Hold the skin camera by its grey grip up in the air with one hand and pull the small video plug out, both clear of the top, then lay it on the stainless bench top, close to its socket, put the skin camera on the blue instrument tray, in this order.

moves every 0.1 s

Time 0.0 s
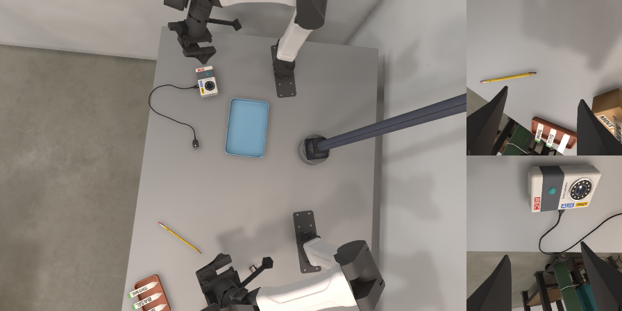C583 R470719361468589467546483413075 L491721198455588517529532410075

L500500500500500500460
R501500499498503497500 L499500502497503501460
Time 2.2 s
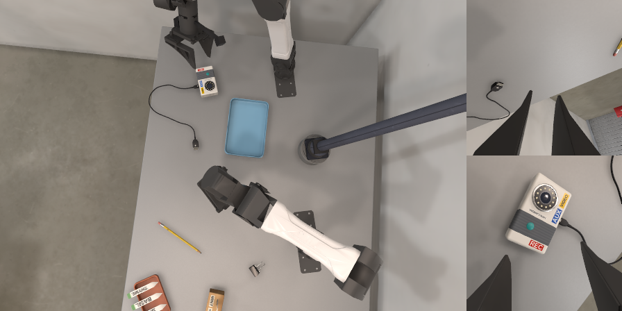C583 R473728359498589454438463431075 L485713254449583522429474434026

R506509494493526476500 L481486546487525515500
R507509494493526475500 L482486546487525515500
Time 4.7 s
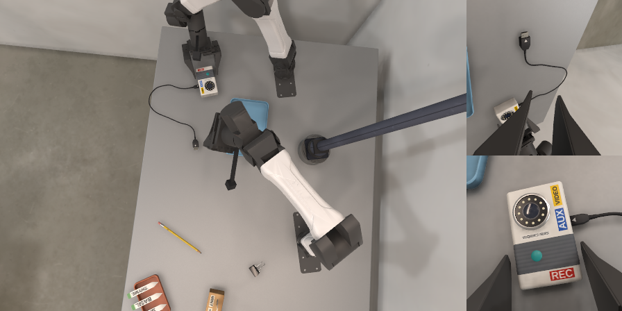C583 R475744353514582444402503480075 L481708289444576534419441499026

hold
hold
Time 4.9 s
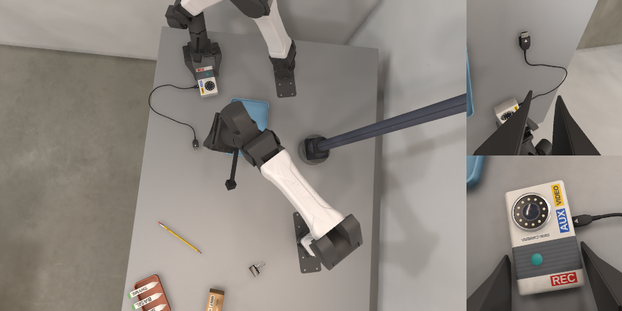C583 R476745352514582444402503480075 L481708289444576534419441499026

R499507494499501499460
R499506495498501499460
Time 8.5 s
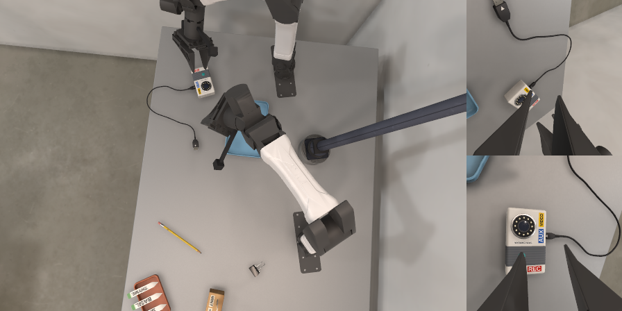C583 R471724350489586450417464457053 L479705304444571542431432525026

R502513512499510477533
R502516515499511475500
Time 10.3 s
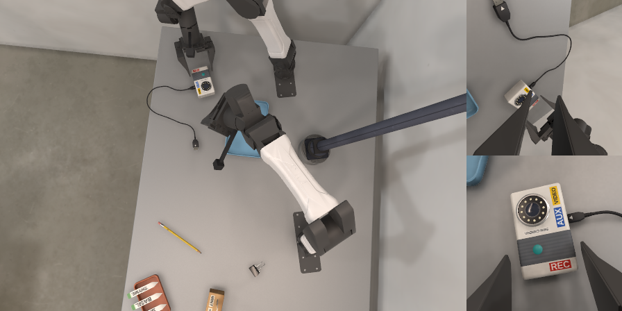C583 R471741354517582446404503474075 L479705304444571542431432525026

R502526486498501499500
R502521488498501499500
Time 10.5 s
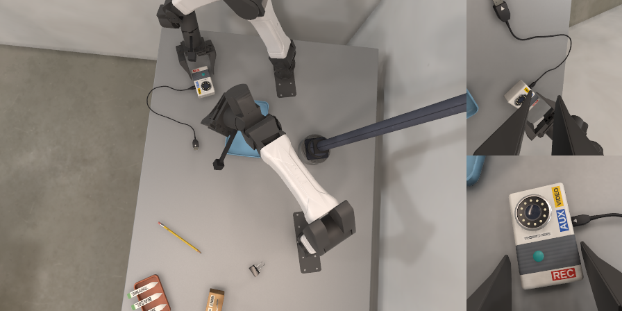C583 R472743352518582445404503474075 L479705304444571542431432525026

hold
hold
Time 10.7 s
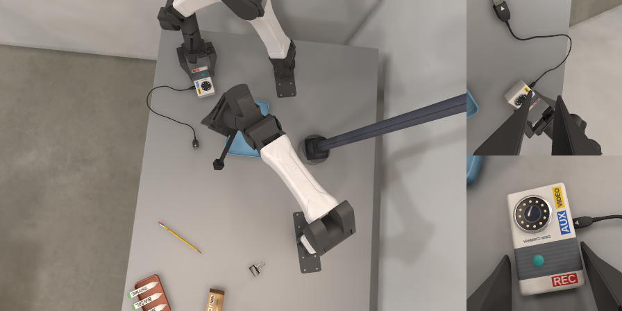C583 R472745352518582445404503473075 L479705304444571542431432525026

R499509494
R500508495498501498460
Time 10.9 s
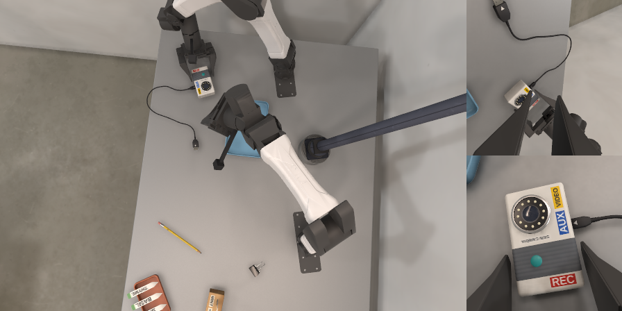C583 R472745352517582445404502474075 L479705304444571542431432525026

R501508495498501498460
R501508495498501498460
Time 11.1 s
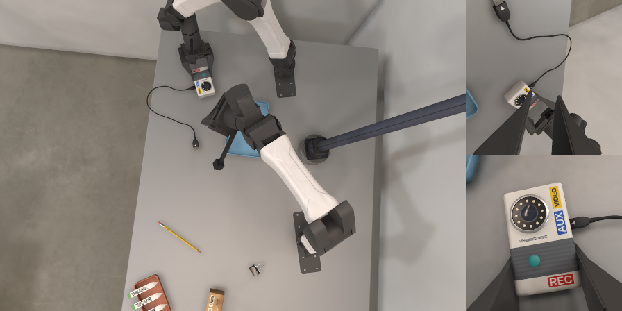C583 R472745351517582445404502474059 L479705304444571542431432525026

R501507495498501498460
R501507495498501498490
R501507495499501498490
R501507495499501498490
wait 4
R502486495499498501500 L497498508500502502500
R503467495500495505500 L495496515500503504500
R500454494500492512500 L494496519500505506500
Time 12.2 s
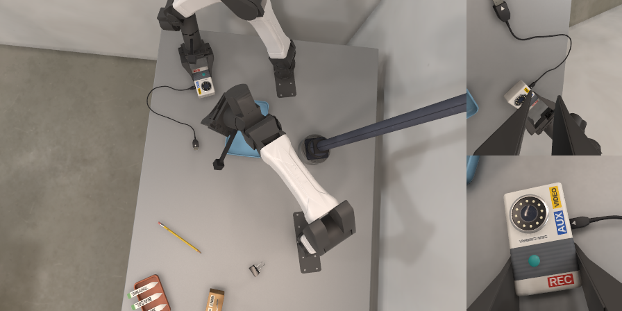C583 R472745351517582445404502474060 L479705304444571542432432525026

R497445493501490519500 L493495522499506507500
R493442492501488525500 L494495524499507507500
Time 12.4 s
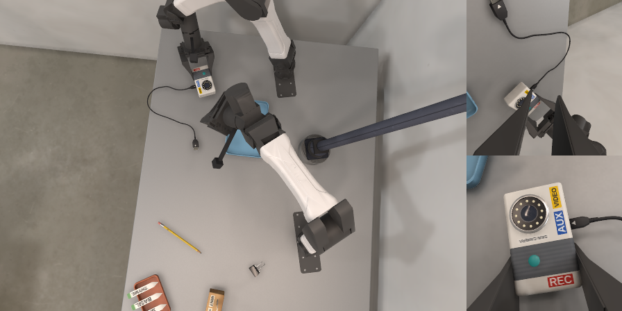C583 R472740351514583447405497470060 L479705306444571543433431527026

R491447492501487528500 L494494525499508508500
R493455491501486528500 L494493526499509508500
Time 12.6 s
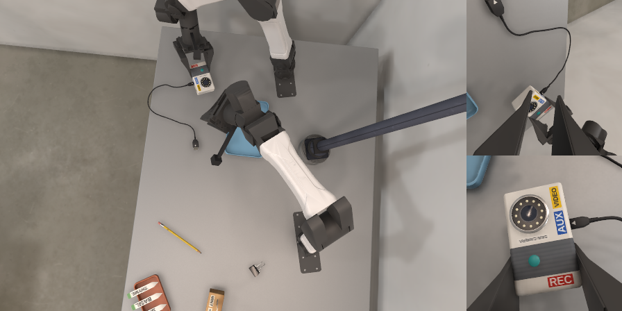C583 R471733351506586449407486466060 L478706308444571544435430530026

R493462491501485528500 L495492529499510509500
R492466491501484530500 L496493532499511508500
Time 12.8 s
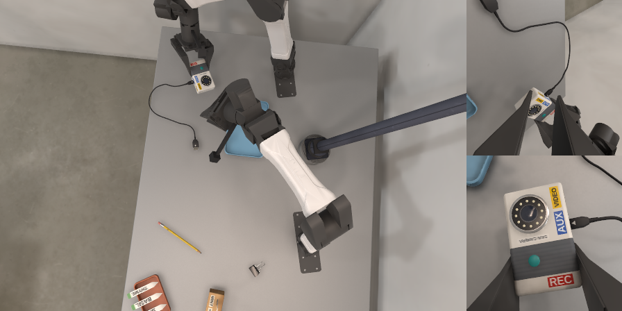C583 R470728350500587451411478460060 L478705310444570545438429533026

R491469491502484532500 L497493534499512508500
R491473490502484532500 L497493534499512508500
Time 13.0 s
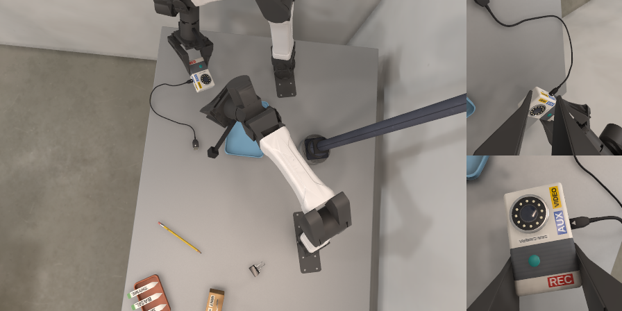C583 R469725350492588452417468454060 L478705313444569547441428537026

R493476489502483531500 L497494534499513508500
R493478489502483531500 L497494533499512508500
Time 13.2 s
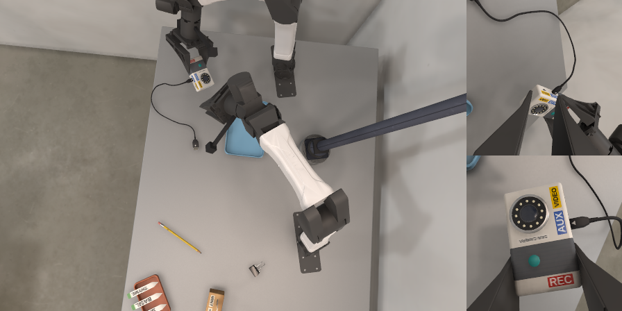C583 R468722349484587454425459448060 L478704316444568548445427540026

R492479490503483531500 L498495532499512508500
R492479491504483532500 L498496532499512508500
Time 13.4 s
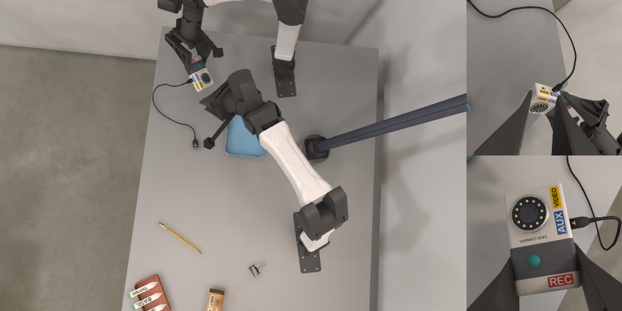C583 R468720349477586454434452442060 L477704319444567549449426543026

R491478491504483532500 L498496531499512507500
R491477491505483533500 L498496531500511507500
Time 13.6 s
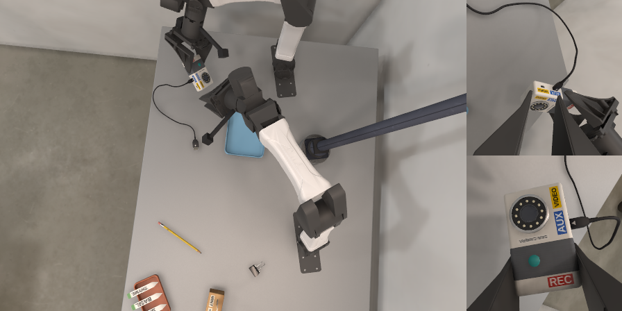C583 R468718348470584455444447437060 L477704321445566551453425547026

R490477491505483533500 L498496530500510506500
R491477491506483532500 L499496529500510505500
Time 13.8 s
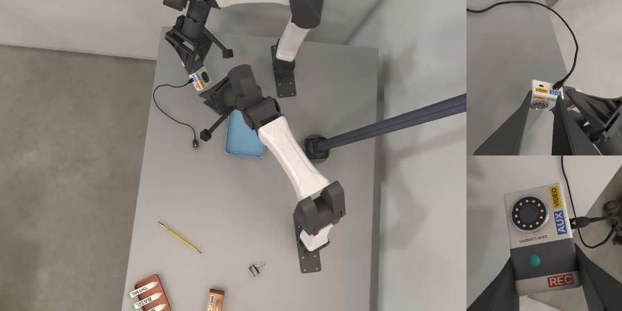C583 R467716348463582456455443432060 L477703324445565552457424549026

R491478491506483532500 L500497527500509505500
R492479491506484530500 L501497525501509504500
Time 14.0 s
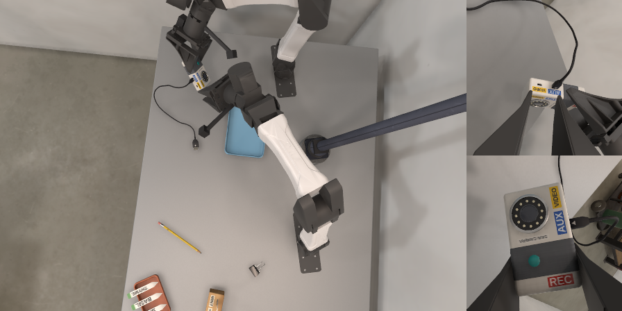C583 R467714348456578456466440427060 L476703326445565553459424551026

R493480491506485528500 L501499523501508504500
R494480491505487526500 L501499523501508504500
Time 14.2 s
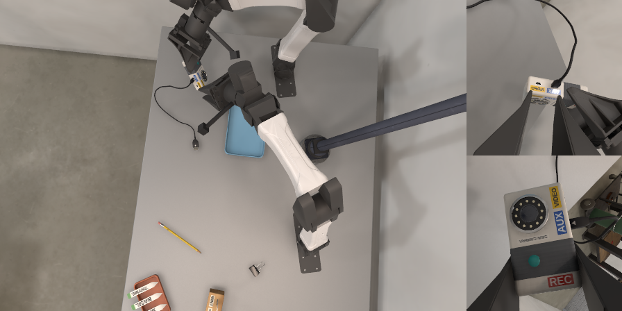C583 R466713347451575456477440423060 L476703327445564553462424552026

R494481491504488523500 L501499523
R496483491503490520500 L501499522
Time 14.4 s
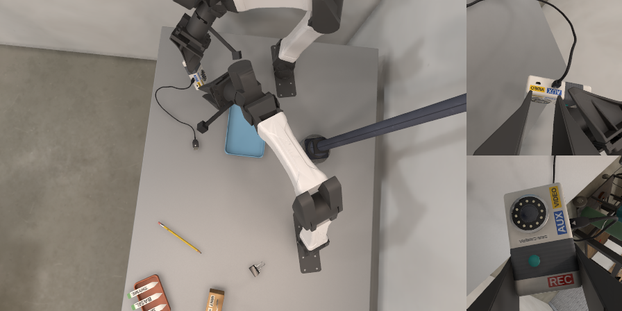C583 R466712347446572456485441421060 L476703328445564554464424554026

R496485491502492516500 L501498520502506502500
R497487491501493513500 L501498518
